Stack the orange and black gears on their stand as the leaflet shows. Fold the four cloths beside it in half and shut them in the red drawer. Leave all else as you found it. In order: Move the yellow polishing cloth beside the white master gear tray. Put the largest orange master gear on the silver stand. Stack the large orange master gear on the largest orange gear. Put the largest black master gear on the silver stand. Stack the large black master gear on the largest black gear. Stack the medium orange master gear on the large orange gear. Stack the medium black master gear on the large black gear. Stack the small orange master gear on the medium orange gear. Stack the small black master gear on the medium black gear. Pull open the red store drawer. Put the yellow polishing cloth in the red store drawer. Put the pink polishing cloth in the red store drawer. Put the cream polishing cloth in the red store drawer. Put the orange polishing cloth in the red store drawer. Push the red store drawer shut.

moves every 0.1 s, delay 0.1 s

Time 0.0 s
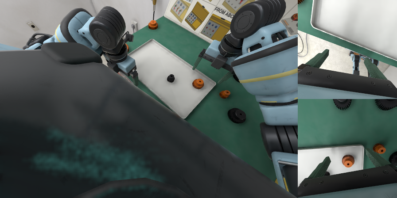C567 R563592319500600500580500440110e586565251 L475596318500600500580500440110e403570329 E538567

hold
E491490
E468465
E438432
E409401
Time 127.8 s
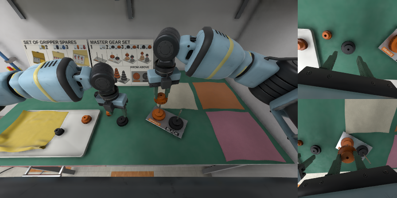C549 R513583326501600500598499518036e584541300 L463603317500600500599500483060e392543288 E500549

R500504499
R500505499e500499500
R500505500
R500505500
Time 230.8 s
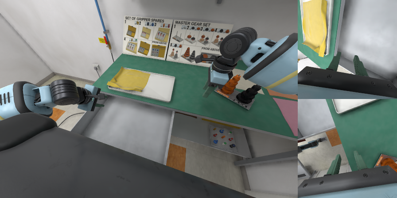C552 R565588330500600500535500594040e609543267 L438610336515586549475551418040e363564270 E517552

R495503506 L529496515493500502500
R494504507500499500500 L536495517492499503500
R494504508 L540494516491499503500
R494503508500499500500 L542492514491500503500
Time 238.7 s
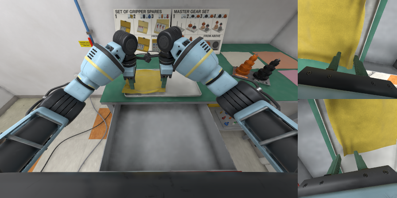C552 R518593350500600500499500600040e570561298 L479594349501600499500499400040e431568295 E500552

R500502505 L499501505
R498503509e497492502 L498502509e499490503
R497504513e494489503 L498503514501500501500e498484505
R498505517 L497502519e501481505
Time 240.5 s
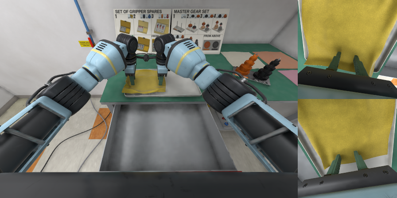C552 R516603365500600500500500600040e557555299 L476601365500600500501500400040e438558298 E500552

R500503500 L500503500
R500504500 L500504500
R500504500 L500504500
R500504500 L500503500
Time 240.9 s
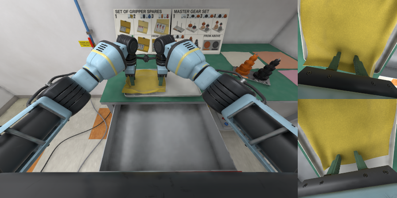C552 R516604365500600500500500600040e557556299 L476603365500600500501500400040e438558298 E500552

R500504500 L500503500
R500504500500500500497 L500504500
R500505500500500500496
R500505500500501500509 L500505500
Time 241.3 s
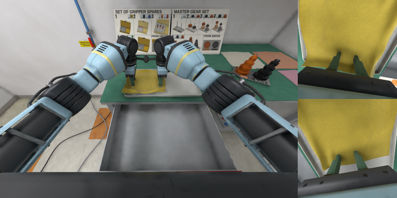C552 R516605365500600500499500600040e556556299 L476603365500600500500500400040e439558298 E500552

hold
R500505500500500500500
hold
hold
R500505500500500500492 L500504500500500500492
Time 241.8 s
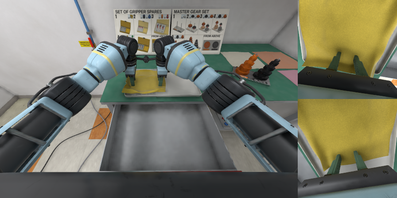C552 R516605365500600500500500600039e556556299 L476603365500600500500500400040e439558298 E500552

R500504500
hold
hold
R500504501500500500493 L500504501500500500492
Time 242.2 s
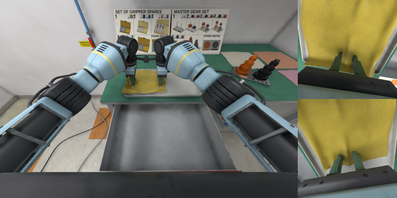C552 R516605365500600500500500600031e557556299 L477603365500600500500500400032e439558298 E500552

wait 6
L499505501
hold
R500505501 L499504501
hold
hold
R501504501
hold
L500505501
hold
R500505501 L499504501
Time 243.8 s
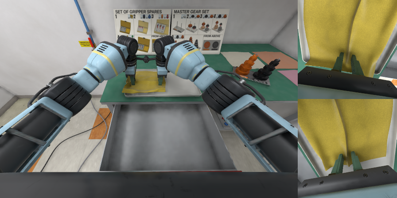C552 R516605365500600500500500600024e557556299 L477603365500600500500500400024e439558298 E500552

hold
hold
hold
R500504501
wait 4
R500505501 L500505501
hold
hold
L499504501
R500504501
hold
hold
hold
L500505500
hold
R500505500
L499504501
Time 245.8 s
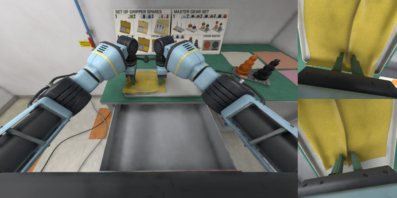C552 R516605365500600500500500600024e556556299 L477603365500600500500500400024e439558298 E500552

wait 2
R500504501
R501504501500500500492 L500504500500500500492
hold
L499505501
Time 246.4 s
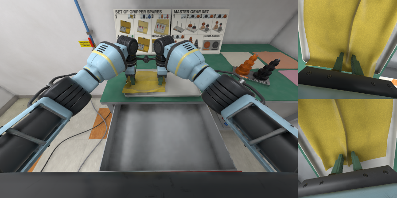C552 R516605365500600500499500600024e556556299 L477603365500600500500500400023e439558298 E500552

R500505500 L499505501
R500505500500500500493 L499504501500499500493
hold
hold
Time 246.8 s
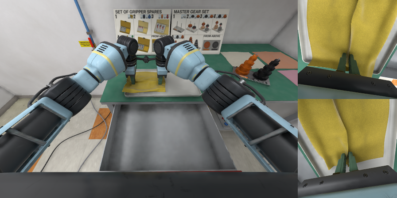C552 R516605365500600501499499600009e557556299 L477603365500600500500500400008e439559298 E500552

hold
R500504501500500500495 L499505501500500501495
R500504501500500500495
hold
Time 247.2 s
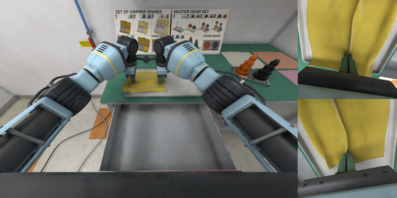C552 R516605365500600501499499600002e557556299 L477603365500600500500500400002e439559298 E500552

R501505501 L499504501
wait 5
R500504501
L499505500
hold
hold
R501505500 L499504501
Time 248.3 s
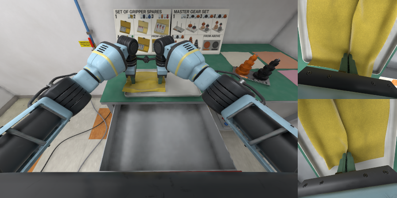C552 R516605365500600501499499600002e557556299 L477603365500600500500500400002e439559298 E500552

hold
hold
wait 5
R501504501 L499505500
hold
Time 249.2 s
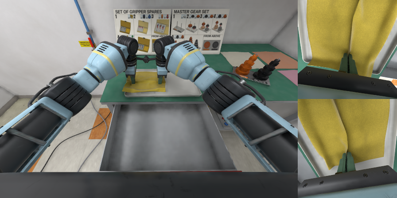C552 R516605365500600501499499600002e557556299 L477603365500600500500500400002e439558298 E500552

L499504500
R500505500
hold
hold
R501504501
hold
hold
L499505500
R500505500
L499504500
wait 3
R500504500
hold
hold
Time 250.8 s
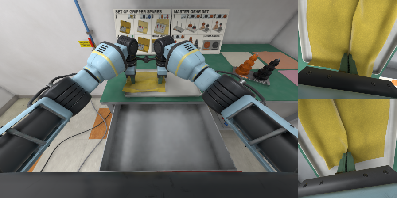C552 R516605365500600501499499600002e557556299 L477603365500600500500500400002e439559298 E500552

hold
hold
R501505501
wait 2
L500505501
R500504500
hold
L499504500
R500505501
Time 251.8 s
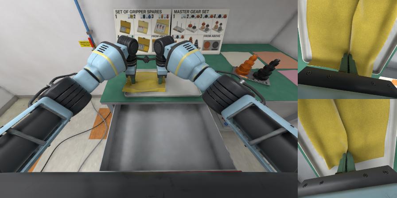C552 R516605365500600501499499600002e557556299 L477603365500600500500500400002e439558298 E500552

hold
hold
hold
R501502500 L499502501
R501499500 L499499501
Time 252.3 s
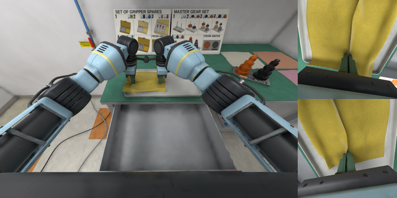C552 R516605365500600501499499600002e556556299 L477603365500600500500500400002e439559298 E500552

R500493500 L500493500
R500486500 L500486500
R500481500 L500481500
R500479500499501500500 L500479500500500499500
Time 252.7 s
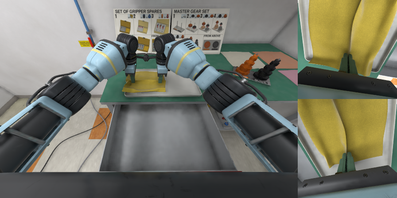C552 R516602365500600500499500600002e557555299 L476600365499600500500500400002e439557298 E500552

R500478500 L500478500
R500479500 L499478500
R500479499 L500478499
R500479498 L501479498
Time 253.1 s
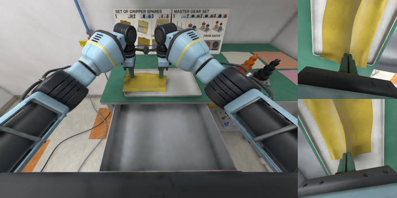C552 R517593365500600500500500600002e556550300 L476591365500600500500500400002e439553299 E500552

R500478497 L501479498
R500478496 L500478497
R500479496 L499479496
R500479496 L499479496
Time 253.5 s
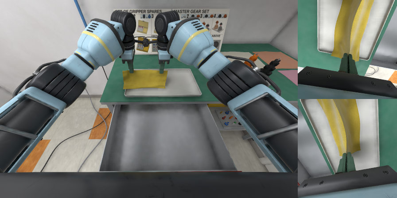C552 R516583363500600500500500600002e557546300 L477582364500600500500500400002e439548299 E500552

R500480495 L500480495
R500480494 L501480494e496488501
R500483491e508491501 L500483491e489488500
R500487488e513492501 L499487488e485492500
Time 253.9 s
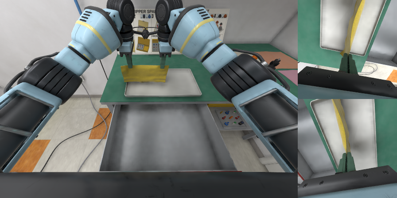C552 R516574361500600500500500600002e558542300 L477573362500600500500500400002e437544300 E500552

R501491484e518495500 L499491484e482497500
R500495481e520498500 L501495480499500500500e481499499
R500496480e520498500 L501496479e480499497
R500497479e519498499 L500497479e481498498
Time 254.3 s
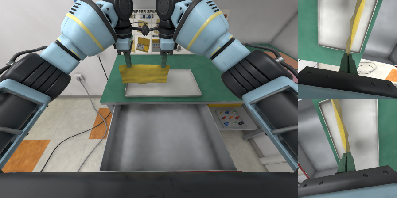C552 R516570355500600500500500600002e565540301 L477568355500600500500500400002e430542299 E500552

R500496481e516495499 L500497481e482495497
R500497483e514493498 L500498483e485494498
R500498488e510493499 L500498488e489494498
R500500493e506495499 L500499492e493496499
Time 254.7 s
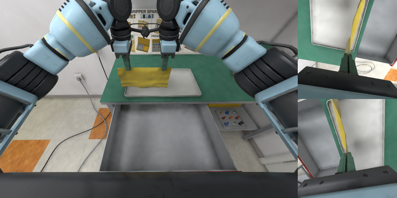C552 R516568347500600500500500600002e573538300 L477567347500600500500500400002e422540298 E500552

R500500497 Le498497500
L500500499
hold
R500500500
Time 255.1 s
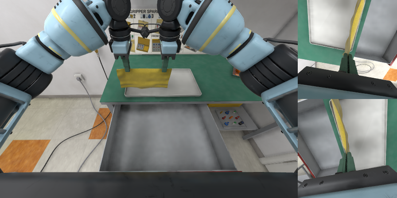C552 R516568345500600500500500600002e575537300 L477567345500600500500500400002e421539298 E500552

hold
hold
hold
R498500497 L499500497
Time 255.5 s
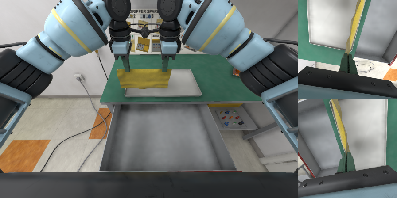C552 R516568345500600500500500600002e574537300 L477567345500600500500500400002e420539298 E500552

R497500493e503495499 L497500493e491496498
R495501488e506492499 L495501487e483493495
R493501483e508490498 L493501482e479492494
R492502478e508490498 L491502477499500500500e477493493
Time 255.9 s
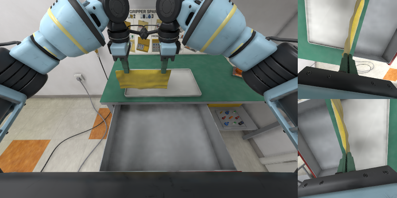C552 R515569342500600500500500600002e576535300 L475567342500600500500500400002e417538297 E500552

R490502475500499500500e507489498 L490501475e475491491
R490504475e506491498 L490504474e475491490
R491506477e504496499 L491506475e477492490
R494511480500500500500 L493511478e482495492
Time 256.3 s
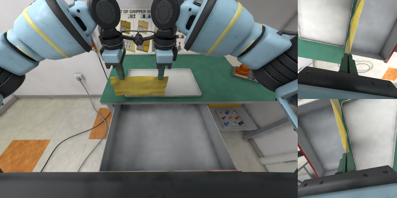C552 R511570332500600500499500600002e579531299 L471568332500600500501500400002e407534294 E500552

R496516483 L495515482e487499494
R497521487 L497520486
R499525489 L499525489
R500528491 L500528491499500500500
